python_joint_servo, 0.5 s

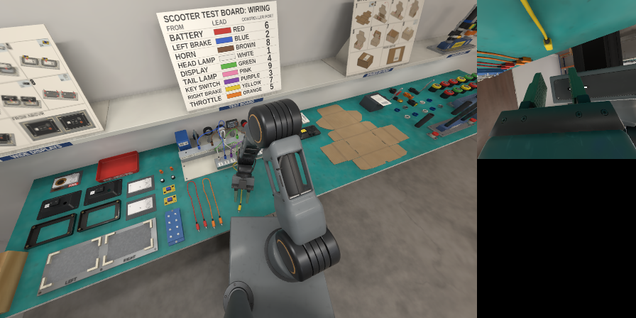R joints -21 44 118 23 67 9, 273 153 876, -77 9 -64, -13 -99 1, 40. Torso joints 543. Base. Head 0 55. Camera 12 167 1559, 57 0 -82, 0 -100 0
arm.servo_j([-0.362, 0.774, 2.057, 0.402, 1.163, 0.164])
arm.gripper.move(0.040)
torso.move(0.543)
base.move(0.000, 0.000, 0.000)
head.move(0.000, 0.961)

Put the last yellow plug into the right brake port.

arm.servo_j([-0.369, 0.872, 2.019, 0.472, 1.174, 0.138])
head.move(-0.002, 0.959)
